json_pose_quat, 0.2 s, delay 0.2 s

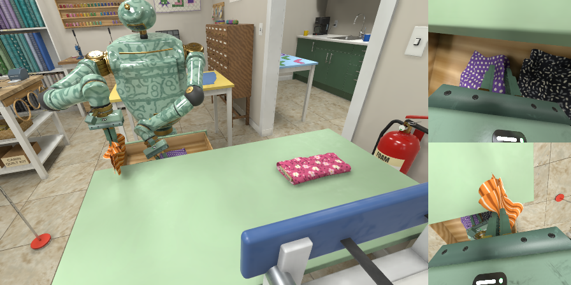R 526 -170 947, 0 0 -100, -2 -100 0, 4. L 427 -1 725, 46 36 -81, 2 -92 -39, 22. Base. Camera 1294 47 1338, -84 19 -51, 25 97 -5
{"right": {"position": [0.526, -0.170, 0.947], "rotation": [0.002, 1.000, -0.008, -0.001], "gripper": 0.004}, "left": {"position": [0.427, -0.001, 0.725], "rotation": [0.196, -0.952, 0.036, -0.234], "gripper": 0.022}, "base": [0.000, 0.000, 0.000]}

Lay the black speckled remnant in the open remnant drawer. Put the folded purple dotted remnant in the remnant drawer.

{"right": {"gripper": 0.006}, "left": {"position": [0.423, -0.006, 0.733], "gripper": 0.024}}
